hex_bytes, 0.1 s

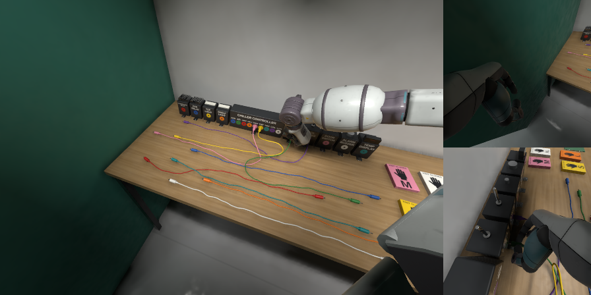R 345 620 632, -14 86 50, 82 38 -42, 0, tips 24 44 133, 28 71 136, 9 56 78. L -566 216 114, 21 98 -5, 61 -17 -78, 6, tips 24 -39 133, 26 -78 135, 9 -54 93. Base. Head -27 47. Camera 656, 0 73 68, 100 0 0

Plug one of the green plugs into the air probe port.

800800800800800800FFF800800800800800800800800800800800800800800800F23800800800800800800800800800800800800800800
